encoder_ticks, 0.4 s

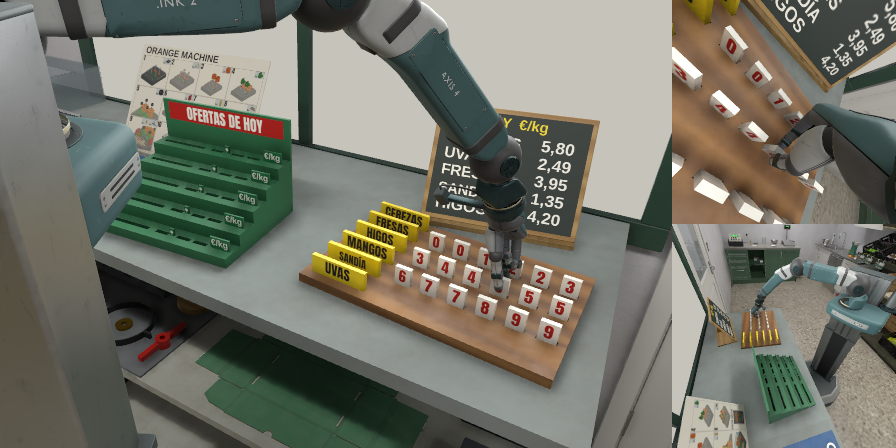R joints 69 78 60 20 -35, 290 -620 46, -38 2 -93, 73 -61 -31, 0, tips 16 36 125, 16 57 126, 6 43 74. Torso joints 844. Base. Camera -441 -326 567, 87 -1 -49, 0 -100 2
2833,2932,2730,2275,1650,0,16,36,125,16,57,126,6,43,74,844,0,0,2048

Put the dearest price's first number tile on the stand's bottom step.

2821,2906,2775,2255,1652,0,15,42,123,17,51,124,6,43,69,844,0,0,2048
